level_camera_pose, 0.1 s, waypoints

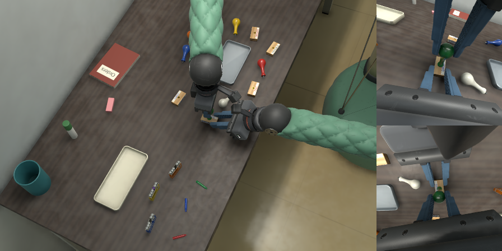R -29 1170 663, 0 100 0, -26 0 -96, 27. L -6 1223 653, -78 55 31, 37 0 93, 24. Camera 2022, -7 88 46, 100 8 0
R493793416500600500474500404027 L498806413422555531537500593024

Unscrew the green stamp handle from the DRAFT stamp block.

R493793416500600500543500410025 L498806413422554531537500593001
